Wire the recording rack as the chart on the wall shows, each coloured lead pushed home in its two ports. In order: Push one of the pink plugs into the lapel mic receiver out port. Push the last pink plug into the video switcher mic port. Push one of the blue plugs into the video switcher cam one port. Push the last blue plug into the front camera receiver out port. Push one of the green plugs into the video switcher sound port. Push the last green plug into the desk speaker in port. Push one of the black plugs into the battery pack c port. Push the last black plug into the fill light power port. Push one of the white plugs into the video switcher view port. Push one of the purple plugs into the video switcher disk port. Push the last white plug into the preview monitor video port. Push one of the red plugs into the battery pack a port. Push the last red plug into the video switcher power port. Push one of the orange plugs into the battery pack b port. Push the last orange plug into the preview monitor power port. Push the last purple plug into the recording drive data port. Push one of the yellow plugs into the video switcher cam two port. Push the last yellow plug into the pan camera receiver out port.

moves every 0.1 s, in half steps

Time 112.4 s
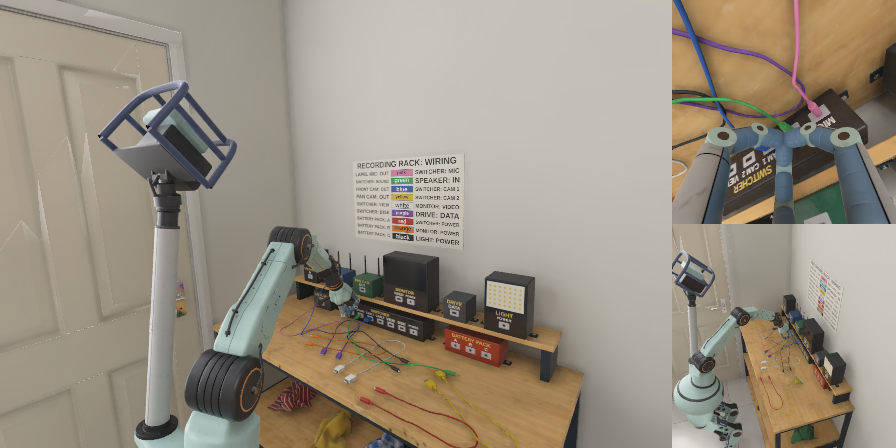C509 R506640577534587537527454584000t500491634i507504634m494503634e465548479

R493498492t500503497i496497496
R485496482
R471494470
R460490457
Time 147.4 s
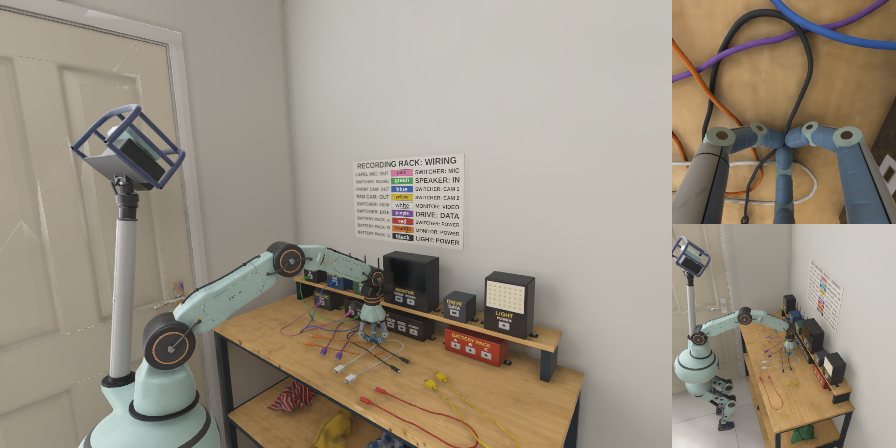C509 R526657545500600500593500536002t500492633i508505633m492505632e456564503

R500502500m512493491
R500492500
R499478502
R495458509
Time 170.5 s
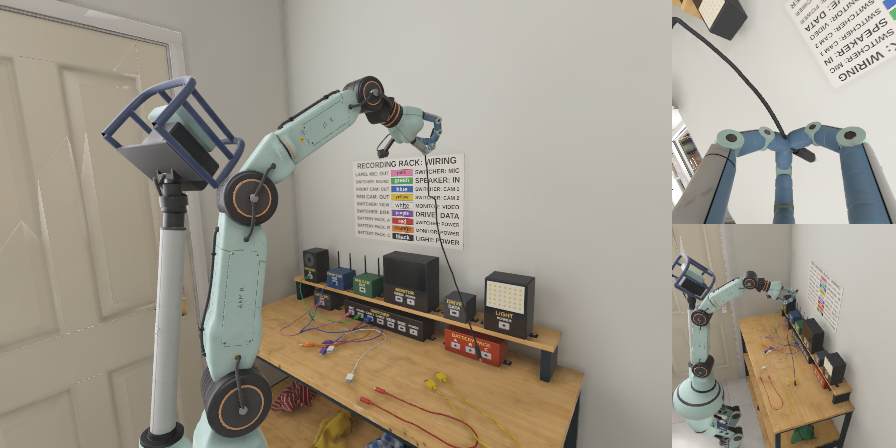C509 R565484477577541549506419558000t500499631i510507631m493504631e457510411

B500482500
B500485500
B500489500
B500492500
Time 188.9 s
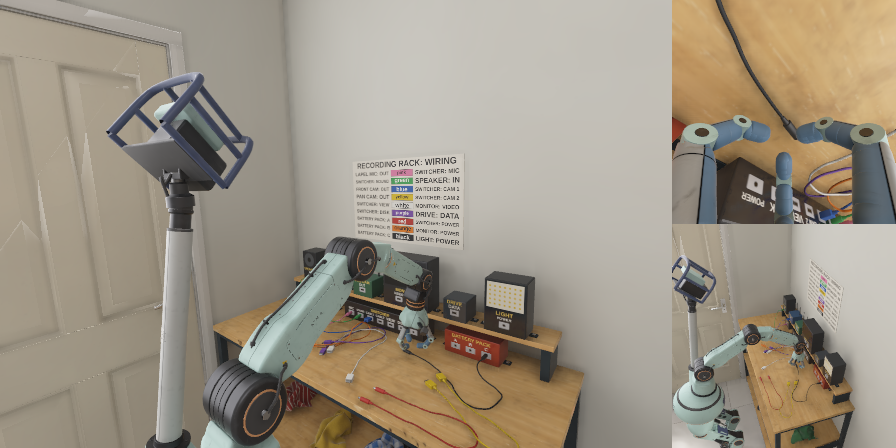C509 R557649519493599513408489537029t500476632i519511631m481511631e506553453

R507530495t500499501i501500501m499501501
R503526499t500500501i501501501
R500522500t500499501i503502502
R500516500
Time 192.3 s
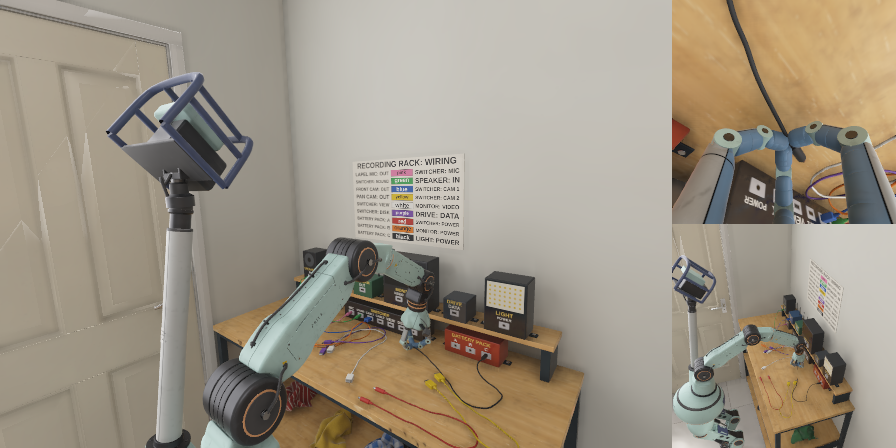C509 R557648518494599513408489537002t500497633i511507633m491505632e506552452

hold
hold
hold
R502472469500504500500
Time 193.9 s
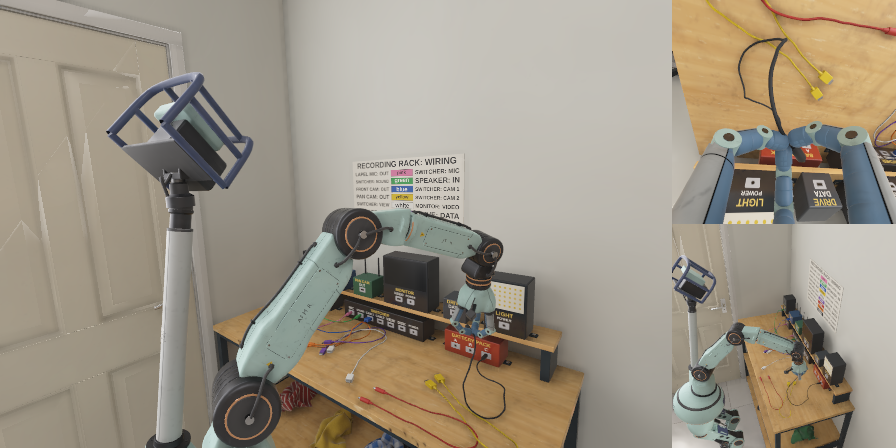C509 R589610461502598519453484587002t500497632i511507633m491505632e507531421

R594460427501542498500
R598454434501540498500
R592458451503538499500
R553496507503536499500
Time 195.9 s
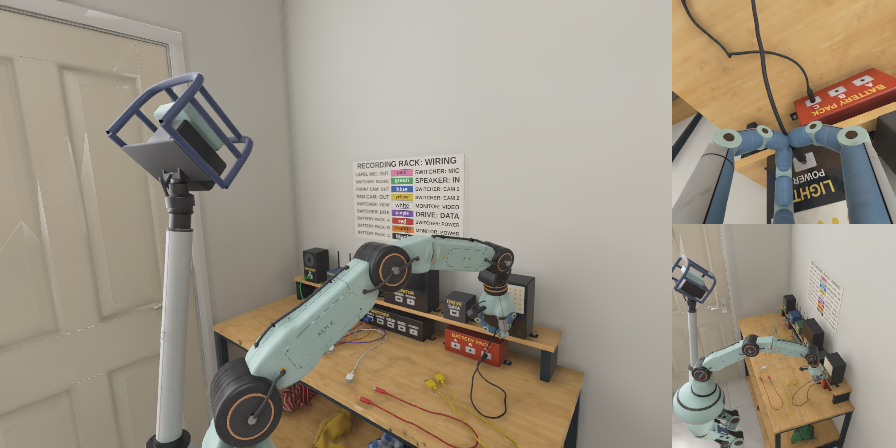C509 R612621481518596520511478597002t500497632i511507633m491505632e522552432

hold
hold
hold
R504502505499502502500
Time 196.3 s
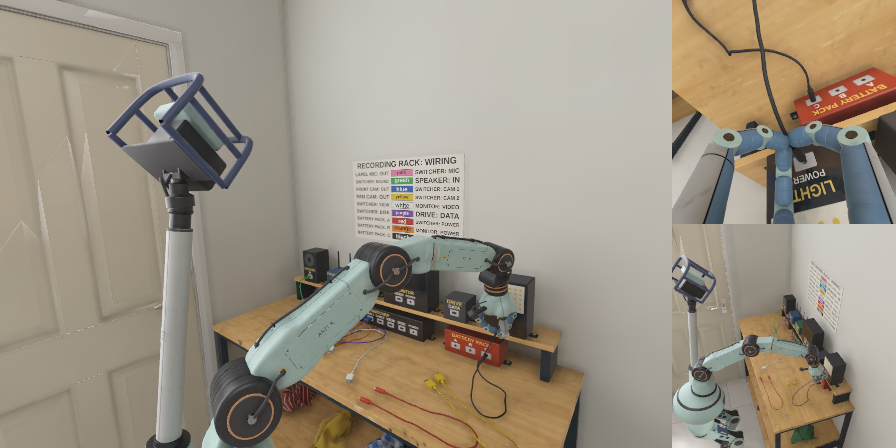C509 R612621480518596520510478597002t500497632i511507633m491505632e522552431

R507504508498504503500
R507506508498504503500
R506506506
hold
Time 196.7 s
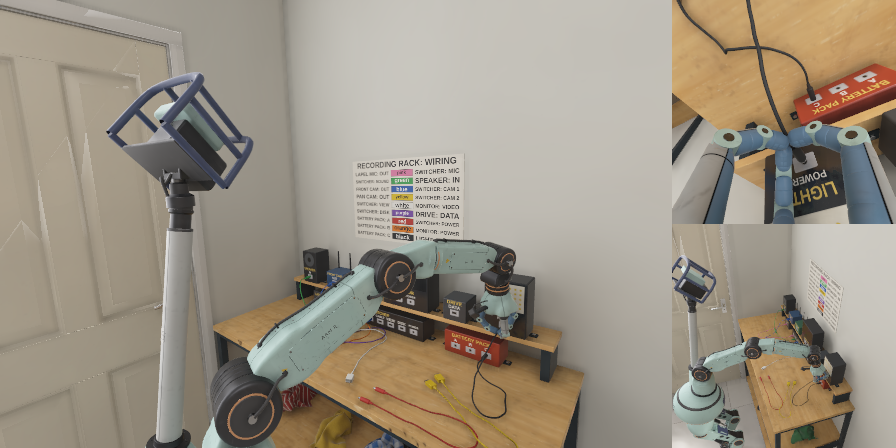C509 R614622482517597519513479597002t500497632i511507633m491505632e525557433

hold
Rt500504497i495496496
Ri494496496m504498497
R502500501m505498497
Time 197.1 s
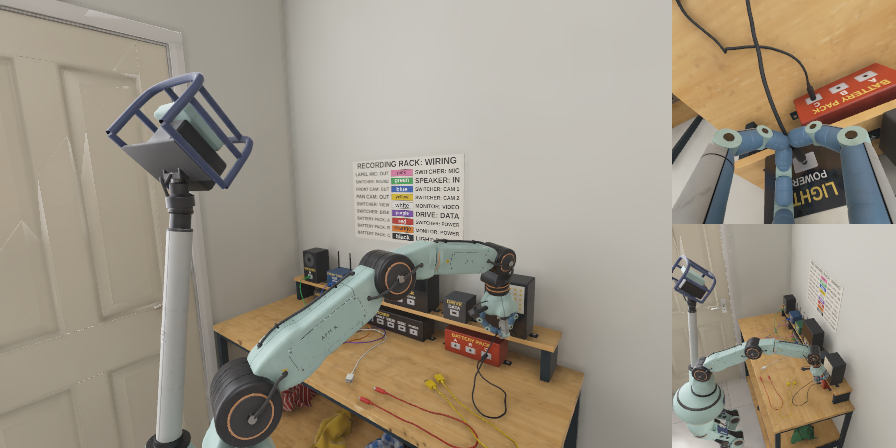C509 R614622482517597519513479597002t500497632i511507633m491505632e525557433

R503500502t500505496i493495495m506497496
R502502504i492495495
R502502504t500506496i491494494m507497496
Rt500507495m507496495
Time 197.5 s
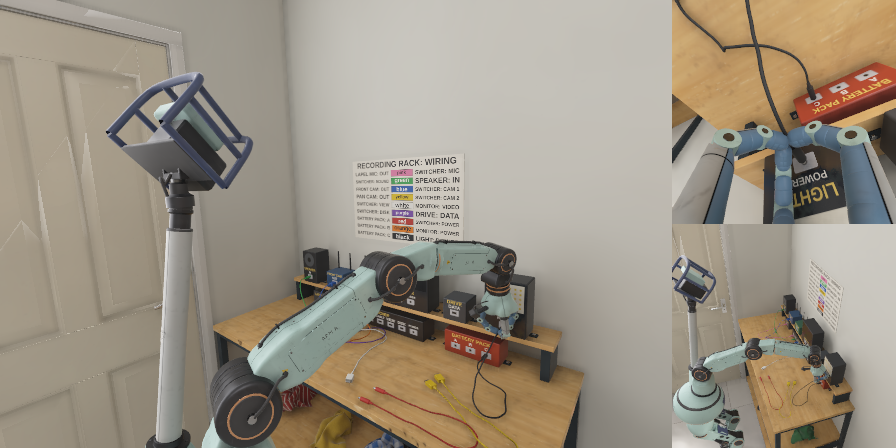C509 R614622482517597519513479597001t500497632i511507633m491504631e525558433

Ri490494493m508496495
Rt500508494i489493492m509496494
Rm510495493
R502494504t500509494i488493491
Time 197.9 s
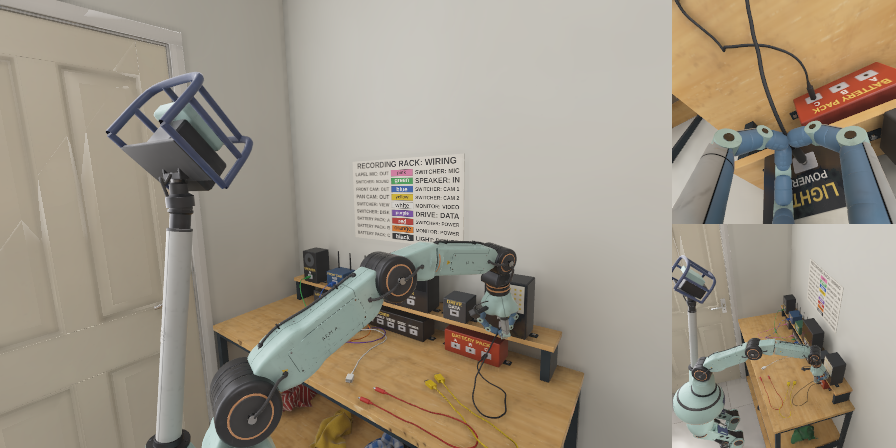C509 R614622482517597519512479597001t500497633i511506633m491504631e525558433

R504492505501500498500t500510493i487492490m511495492
R504494505508500493500t500510492m511495491
R502498504515500486500t500511492i486492489m512494491
R501498505519500483500i485491488m513494490
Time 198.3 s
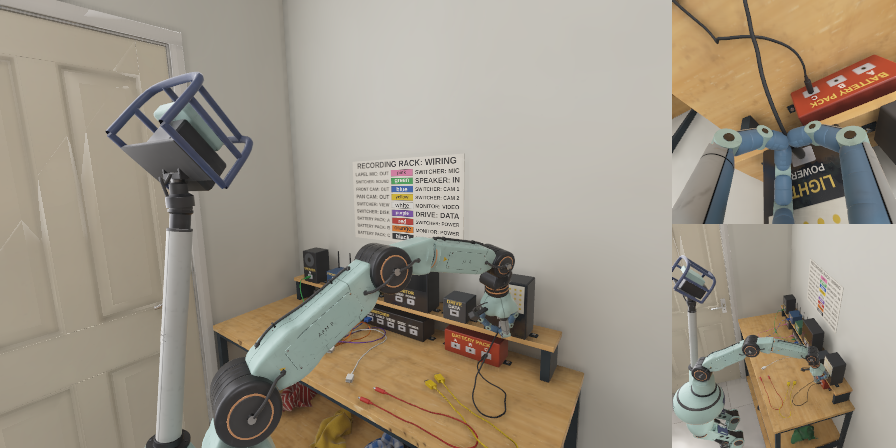C509 R614621483523594526510471595000t500497632i511506633m491504631e522553432

R503498506519500483500t500512491m513494489
R506498506519500483500i484490487m514493489
R506498506517502487500t500513490i483490486m514493488
R506498506509502492500i483490485m515493487
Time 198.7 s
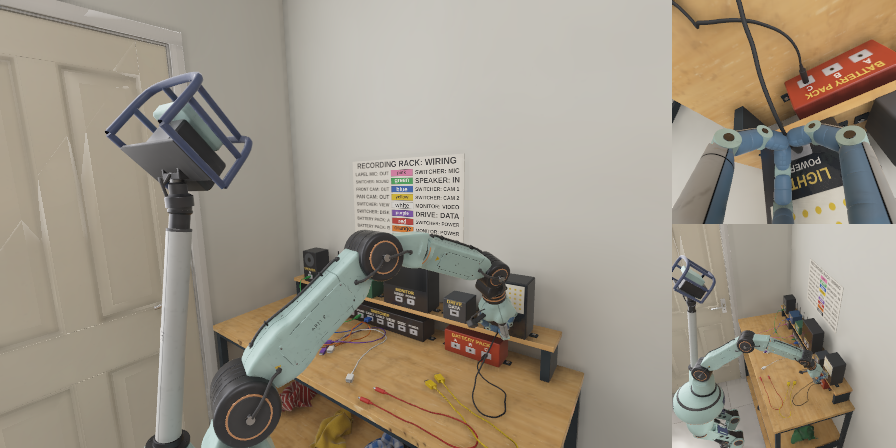C509 R615621484533587537507459591000t500497632i511506633m491503631e517544428

Ri482490485
R506500506501500498500
hold
hold
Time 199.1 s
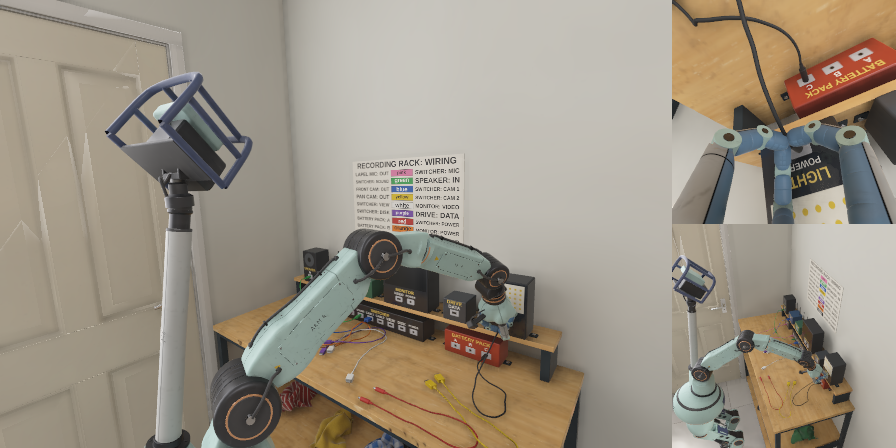C509 R615621483533587537507458591000t500497632i511506633m491503631e517543428

R507502508
hold
R508502509
R510502510
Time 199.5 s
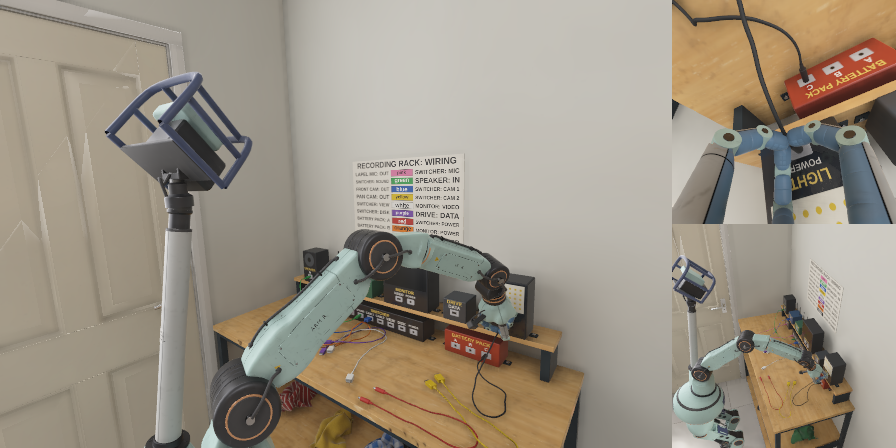C509 R615621484533587537507458591000t500497632i511506633m491503631e517544428

R511502513
R509502512
R508500509
hold
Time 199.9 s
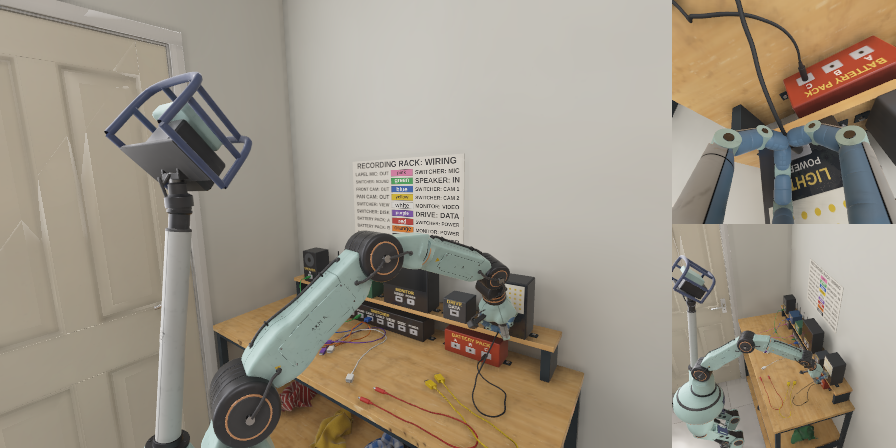C509 R615621484533587537507458591000t500497632i511506633m492503631e518545428

hold
R503500502t500511491i484491487m513494489
R499500497t500498497i494497493m503500495
R498500496t500485500i507504498m491507500
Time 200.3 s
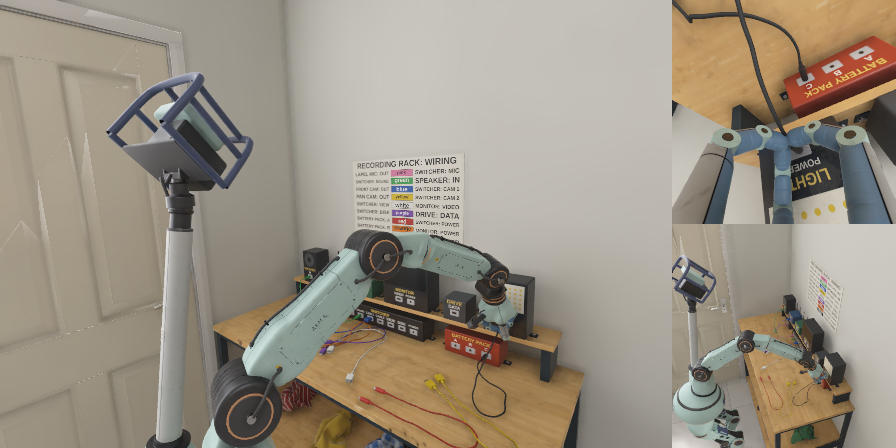C509 R615621484534586537507458591002t500495631i511505632m491503630e517544428

R498500496t500481502i511507500m487509502
R497500494t500478503i512508501
R496496495t500489501i507505502
R496490495i503501501
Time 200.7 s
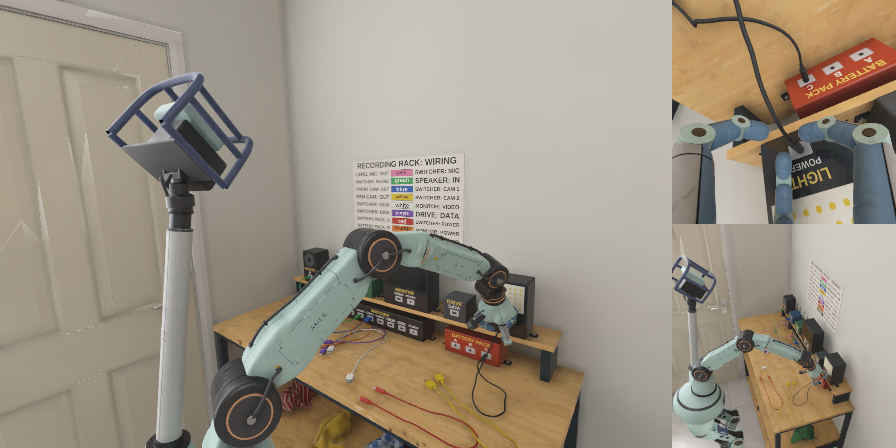C509 R615621483534586537507458591034t500474633i522513632m479512633e516543428

R494484494t500501499m499501500
R487476490
R479468488
R464458486
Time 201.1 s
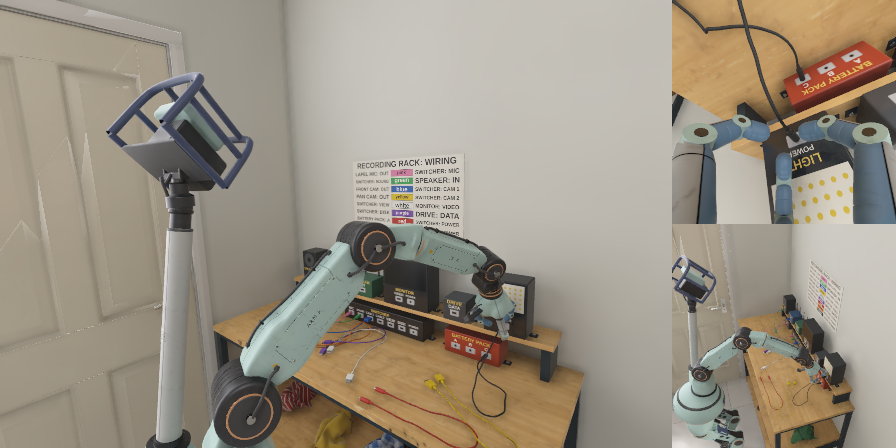C509 R611615481534586537507458591034t500475632i522512633m478512633e513539426

R452454487i499500500
R449458489
R456468493
R474482497
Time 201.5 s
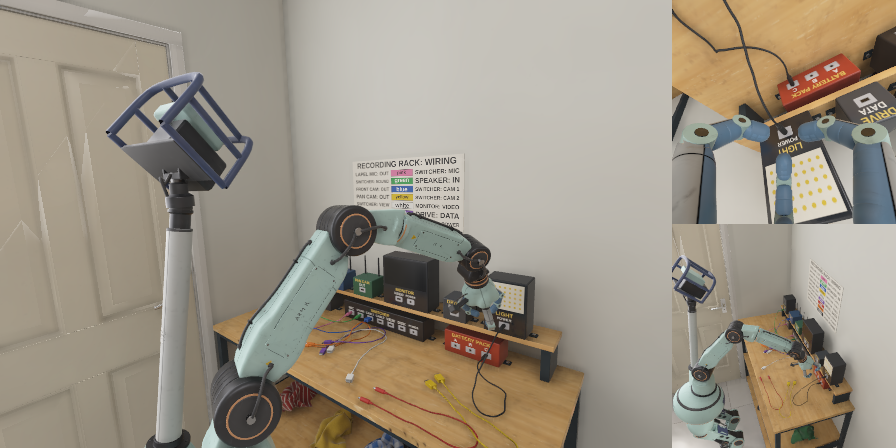C509 R601606479534586538507458590034t500475632i521512633m478512633e503529423

hold
R500500500
hold
R495500497
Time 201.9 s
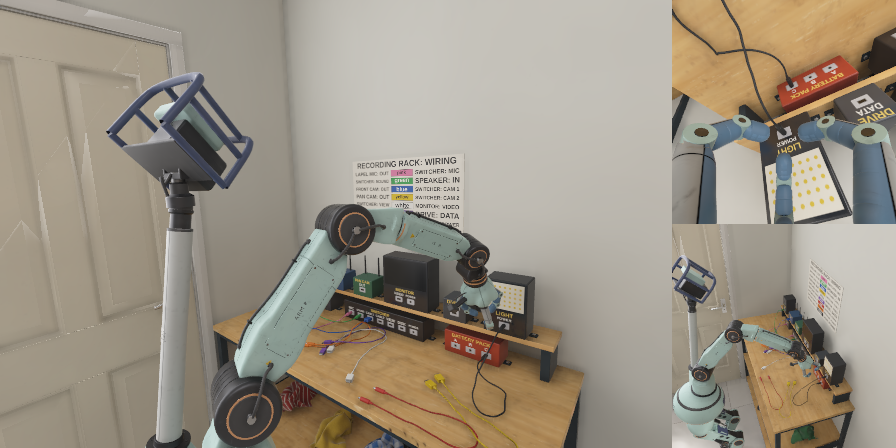C509 R600606479534586537507458591034t500475632i521512633m478512633e502528423

R469504489499504502500
R436510482494510506500
R410516484486524513500
R398520490480538523500
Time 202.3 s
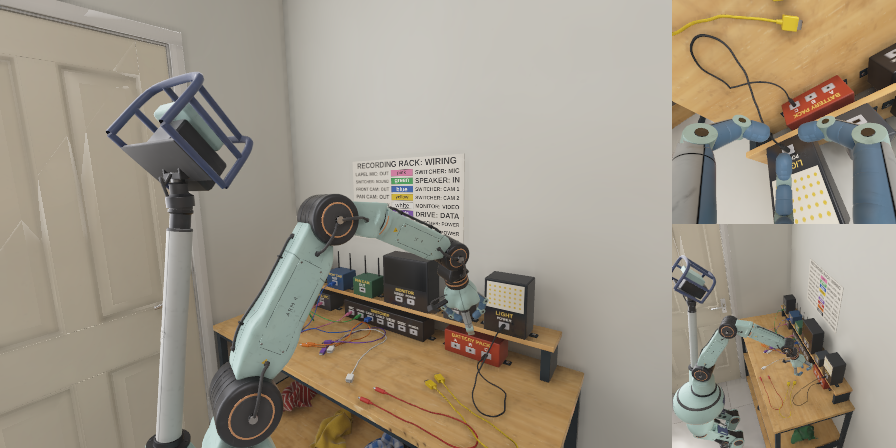C509 R585609476532591527522465591034t500475632i521512633m478512633e494523421

R395522498478546531500
R399526504478552534500
R400528514480552535500
R400528522484550537500
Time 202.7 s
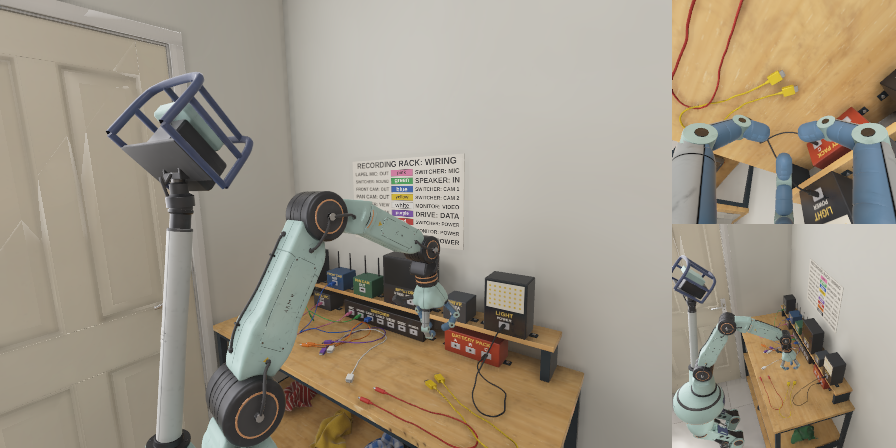C509 R562615477514599505560487579034t500475632i521512633m478512633e488521425

R414526522489540531500
R428522521495530525500
R458514513498516515500
R485504505
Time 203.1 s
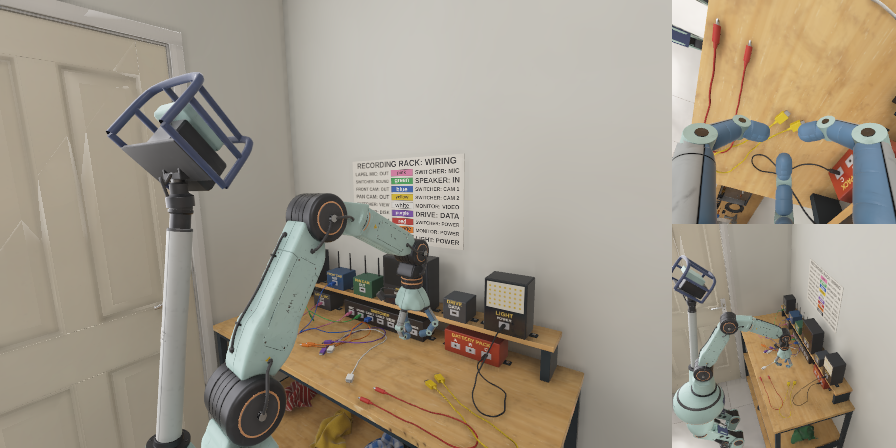C509 R549619480500600500575500567034t500475632i521512633m478512633e488523428

hold
hold
hold
B500503500
B500508500
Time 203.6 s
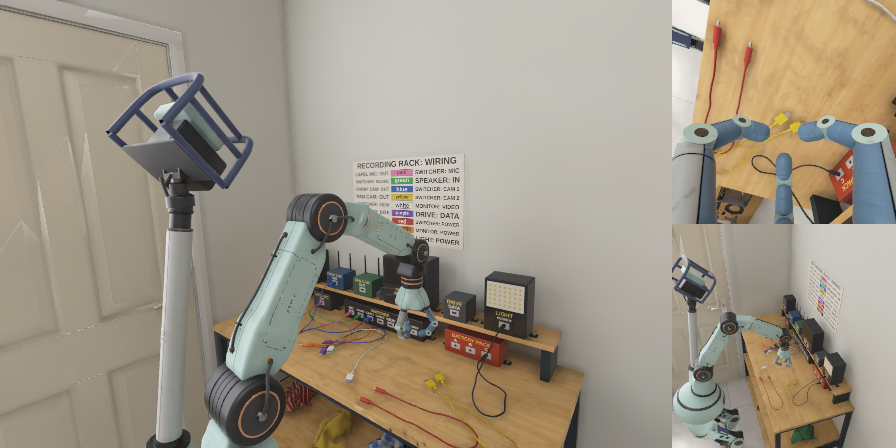C509 R549619480500600500575500567034t500475632i521512633m478512633e488523428

B500514500
B500520500
B500525500
B500528500
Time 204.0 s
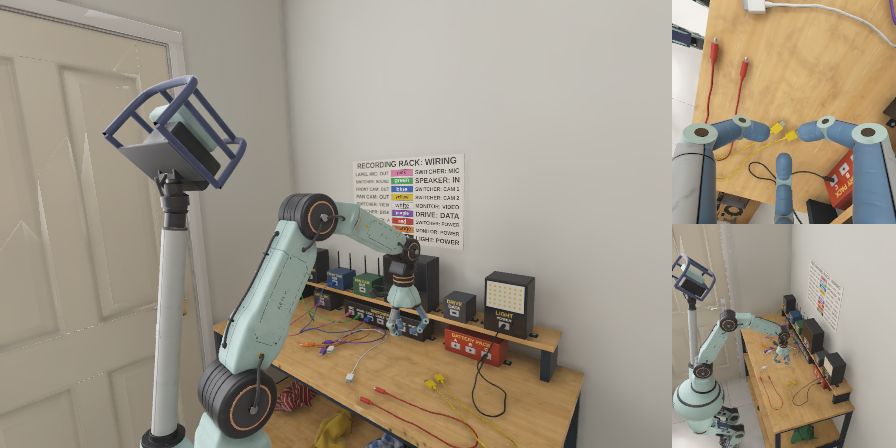C509 R543619486500600500575500567034t500475632i521512633m478512633e482523434

B500531500
B500533500
B500535500
B500535500
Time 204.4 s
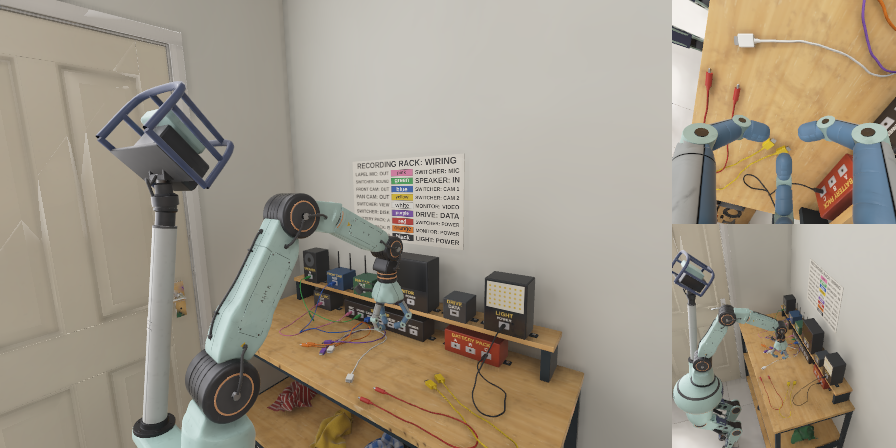C509 R532619496500600500575500567034t500475632i521512633m478512633e471523444

B500535500
B500533500
B500530500
B500527500
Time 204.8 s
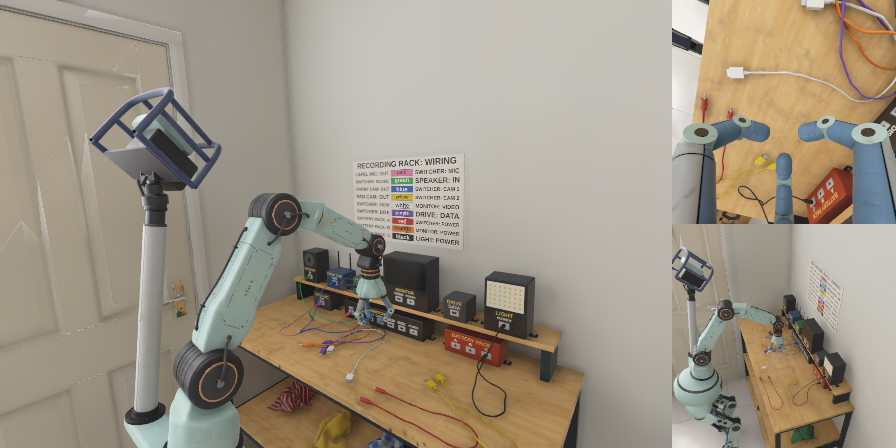C509 R521619506500600500575500567034t500475632i521512633m478512633e460523454

B500523500
B500518500
B500513500
B500508500
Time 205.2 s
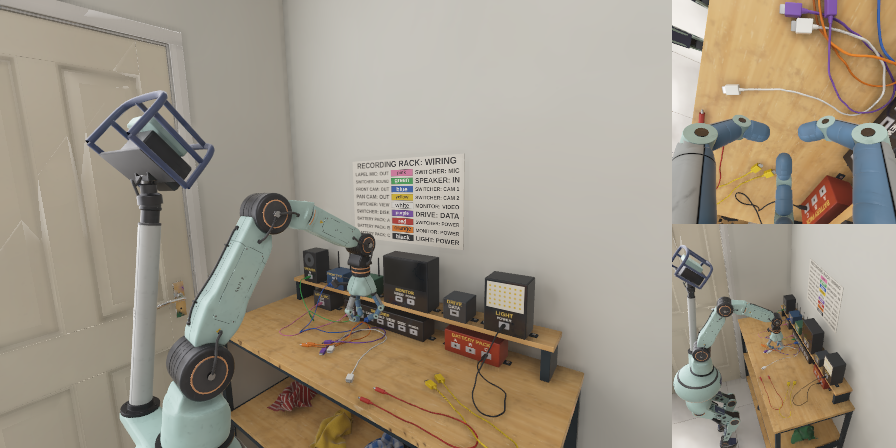C509 R515619512500600500575500567034t500475632i521512633m478512633e454523459

hold
hold
hold
hold
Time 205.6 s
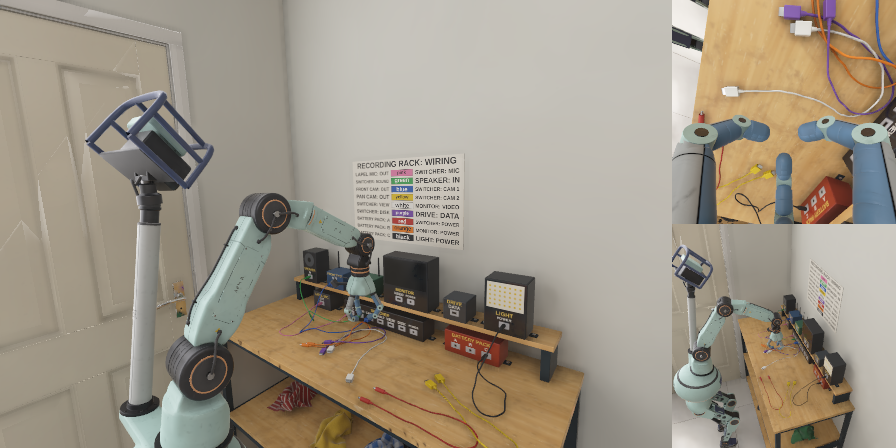C509 R515619512500600500575500567034t500475632i521512633m478512633e453523460

hold
hold
hold
R506524531
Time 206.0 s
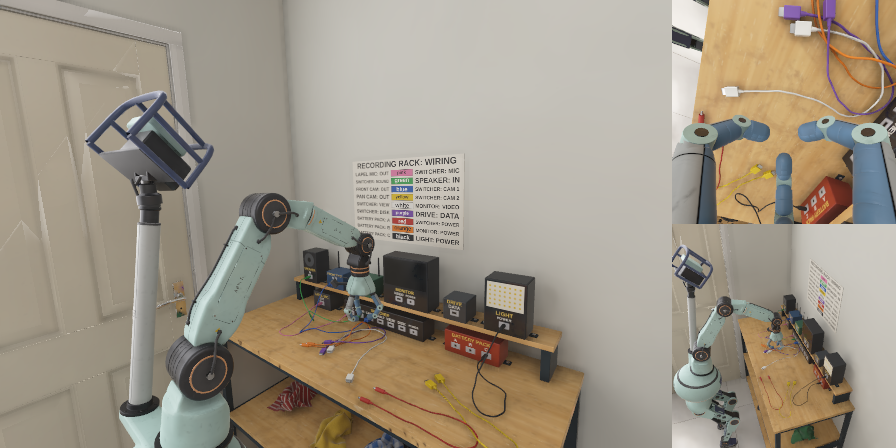C509 R514619512500600500575500567034t500475632i521512633m478512633e453523460

R510548563
R513564586
R515570591
R512572580
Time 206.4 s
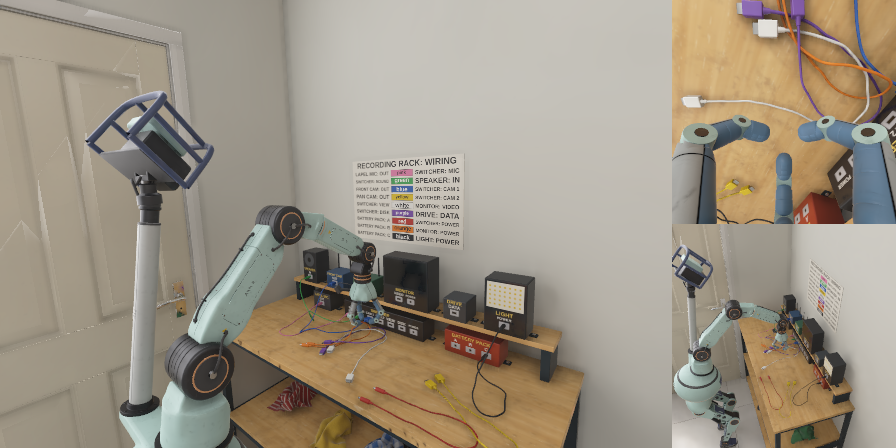C509 R517631529499600499575501567034t500475632i521512633m478512633e462534472

R508570562
R507562536
R503548515
R500526504
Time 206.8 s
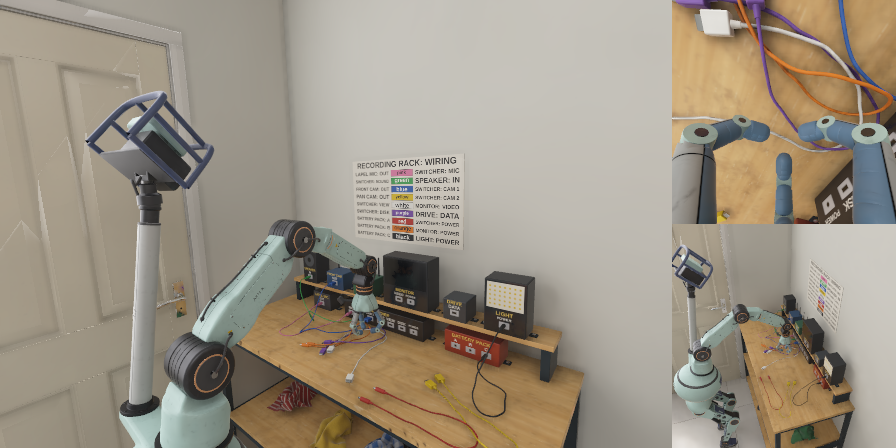C509 R519645538500600499575501567034t500475632i521512633m478512633e466544480

hold
hold
hold
R484522491t500502500i497498499m503499499
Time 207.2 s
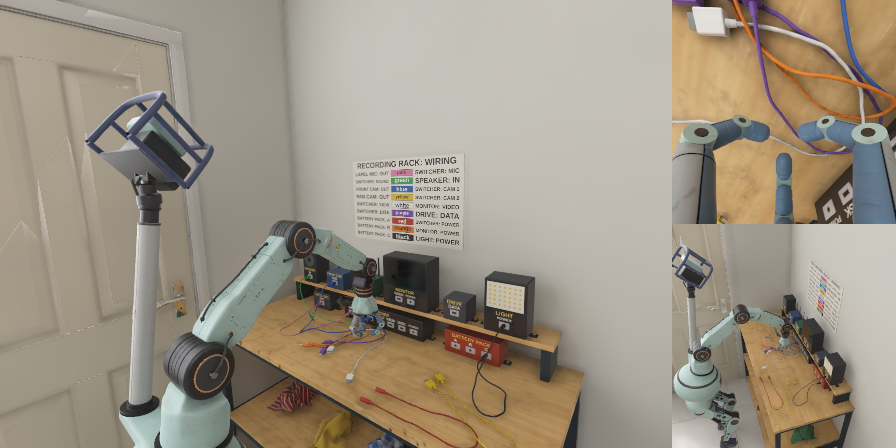C509 R519646538500600500575500567034t500475632i521512633m478512633e466544480

R469544485t500506498i492495496m508495496
R476542489t500503499i496498498m504498498
R490534497t500506497i492495495m508495495
R500524500t500498501i504502502m497502502
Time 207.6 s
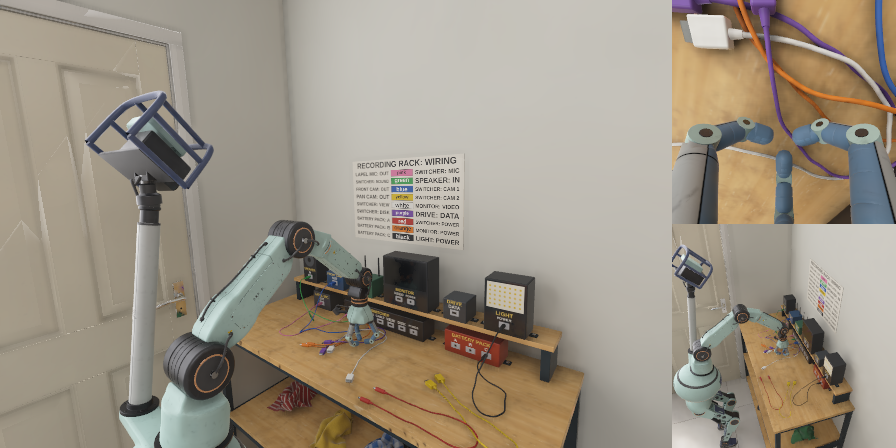C509 R514654536500600500575500567021t500480631i515509630m484509630e466544481

R502516501
R500510500
R498508499
hold
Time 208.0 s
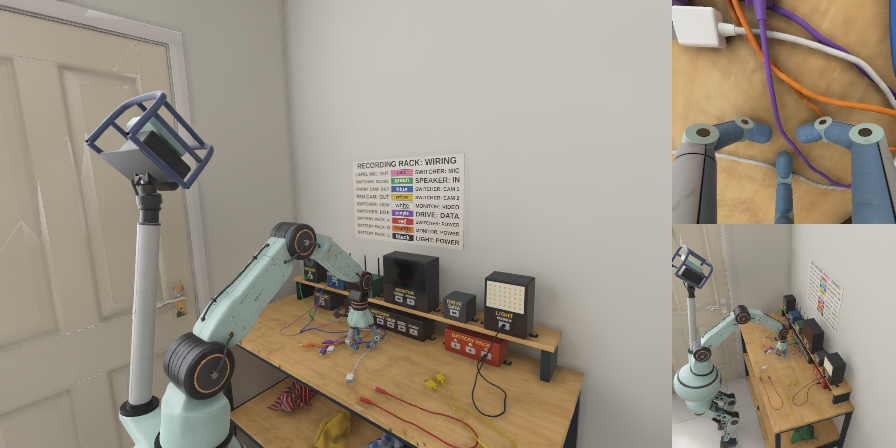C509 R514657536500600500575500567028t500478632i519511632m481511632e466545482

Rt500499501m499500501
Ri501500501m498500501
hold
Rt500504501i497498501m503498501
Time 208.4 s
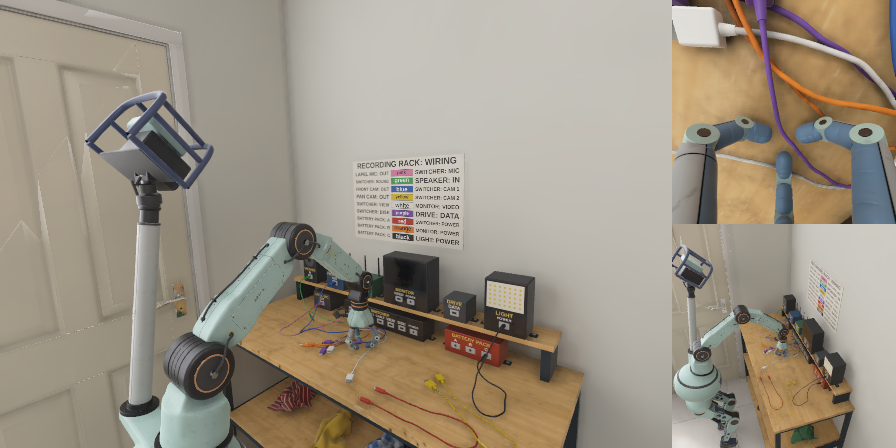C509 R514657536500600500575500567028t500478632i519511632m481511632e466545482

hold
Rt500504501i496498501
Rt500504500i496498500m504498500
Ri496498500m504498500
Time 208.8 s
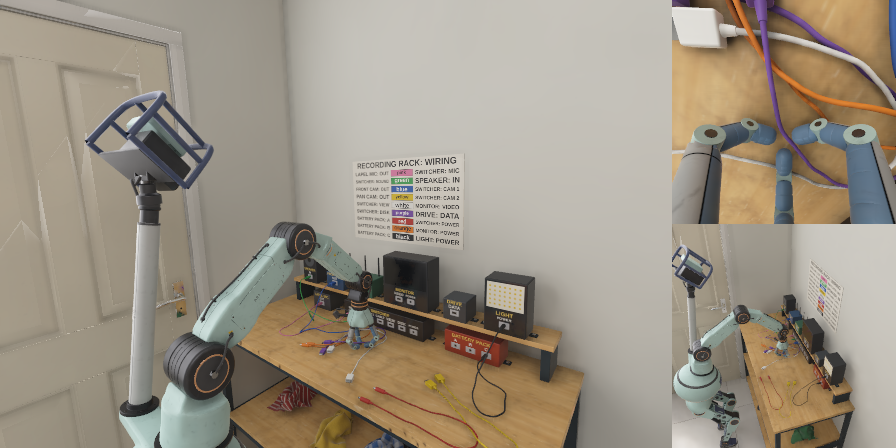C509 R514657536500600500575500567018t500483632i515509632m485509632e466545482

Rt500503500i496498500m504498500
Rt500503500i496498500m504498500
Rt500504501i496498501m504498501
Ri496498501m504498501
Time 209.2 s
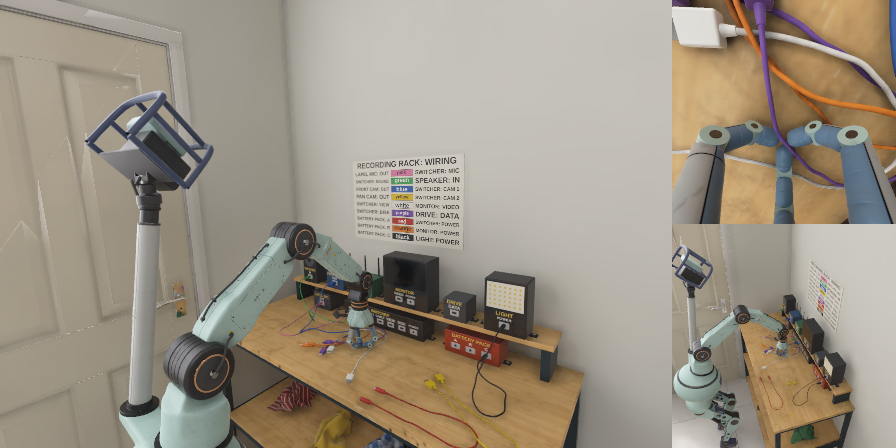C509 R514657536500600500575500567009t500487632i511506632m490506632e466545482

Rt500504501i496498501m504498501
Rt500504500i496497500m504497500
Rt500505500i495497500m505497500
Rt500505499i495497499
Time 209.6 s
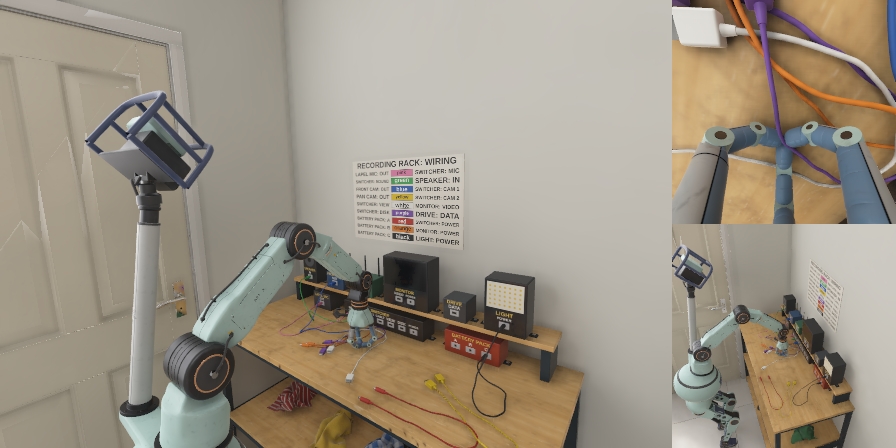C509 R514656536500600500575500567003t500490634i509505634m492505634e466545482

R500506500t500502499i497499498m503498498
Rt500506496i492496494m507496494
Rt500509494i488494491m511493491
R500504500t500509493i487493490m513493490
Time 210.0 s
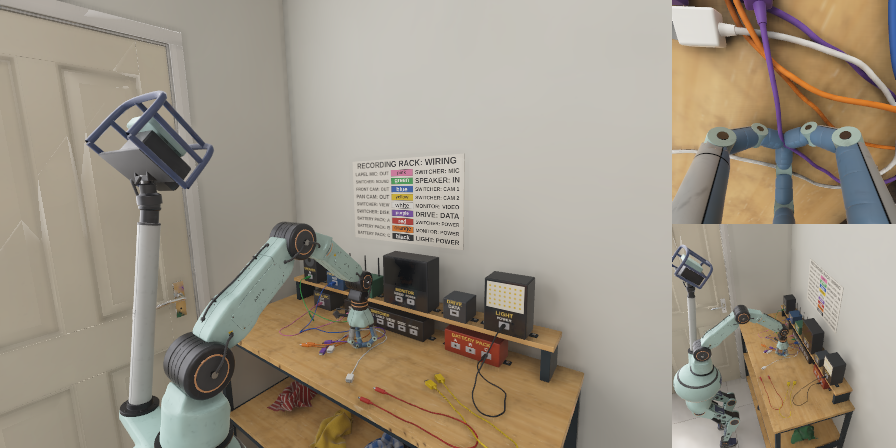C509 R514657536500600500575500567000t500493632i508504632m492504632e466545482

R500492500t500508494m512493491
R500478500t500507495
R501460498i488494492
R501446498
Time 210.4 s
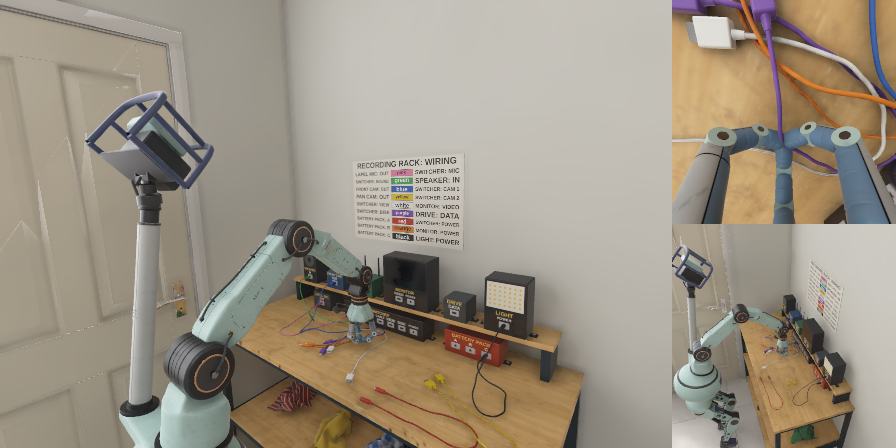C509 R514650536500600500575500567000t500493632i508503632m493504632e465543480

R502434497500492500500
R506428494500482500500
R511432481500474500500
R518440469500466500500
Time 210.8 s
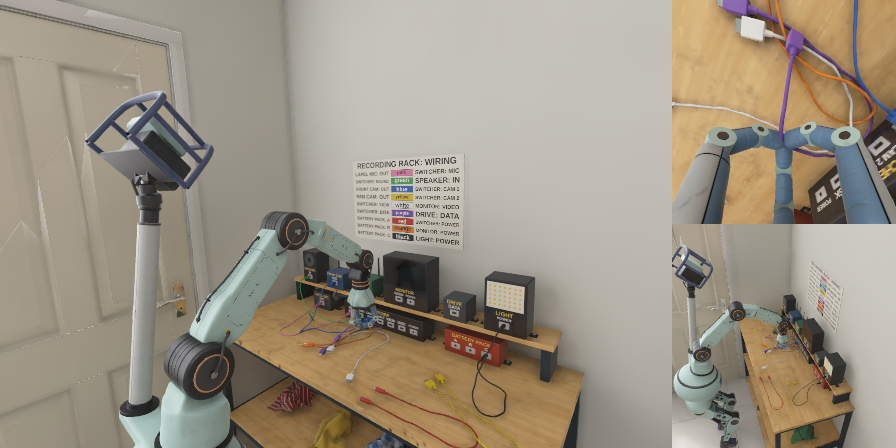C509 R516635533500600501563499577000t500493632i508503632m493504632e462537476

R526454455497458501500
R530468443497456501500
R535478439500456500500
R537486438500454500500
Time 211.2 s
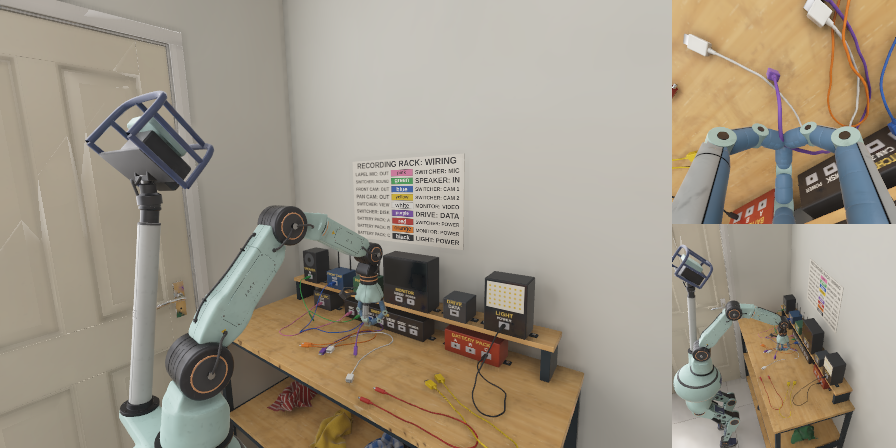C509 R523629520500600500534500594000t500493632i508504632m493504632e462532469

R542508450500456500500
R546530468500460500500
R543550490498464499500
R538562506498470499500
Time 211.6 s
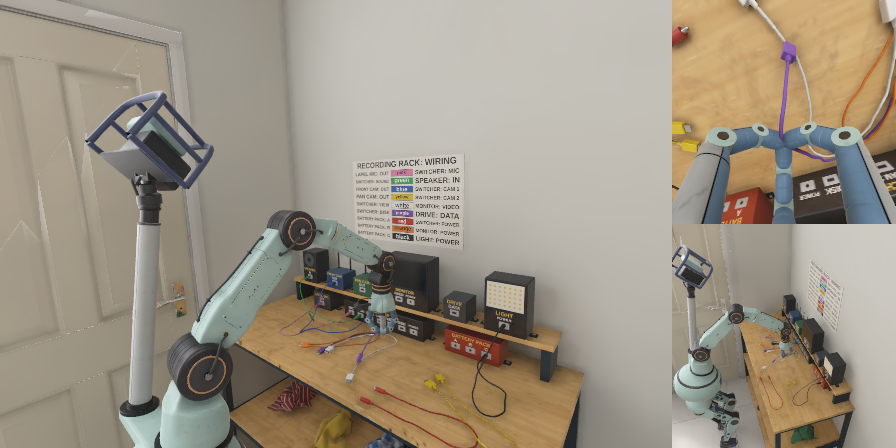C509 R532636515500600500505500600000t500493632i508504632m493504632e468535468

R533564514500484500500
R534562517
R533560519
R530554520
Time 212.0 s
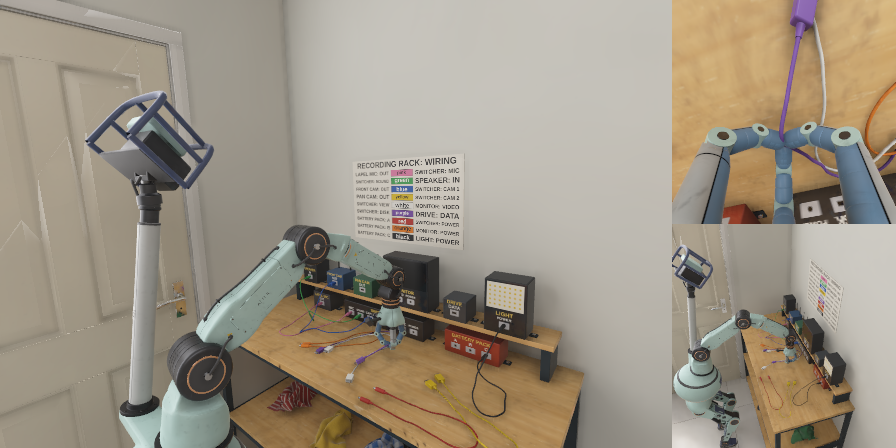C509 R540650519499600500501500600000t500493632i508504632m493504632e476546473

R526542519
R519530515
R508516509
hold
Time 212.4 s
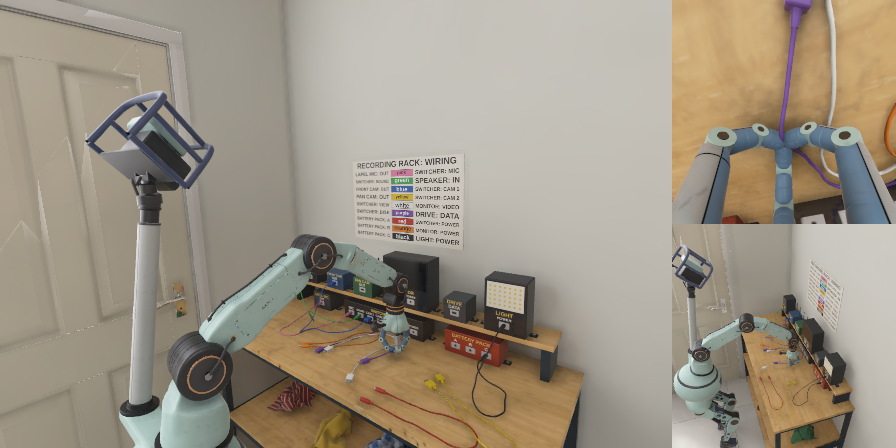C509 R543656521499600500501500600000t500493632i508504632m493504632e480554476

R500500500
hold
Rm511494492
Rt500499500i496499498m503499498
Rt500483507i513508506m487508506
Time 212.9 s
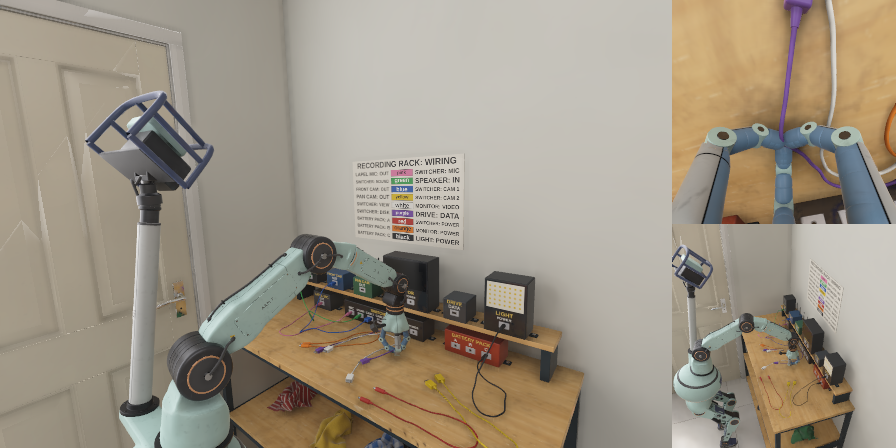C509 R543656521500600500501500600000t500493632i508503632m493503632e480554476

Rt500474509i525515508m475515508
Rt500472507i527517508m473517508
Rt500477505i519511504
Rt500484501i513508502m487508502
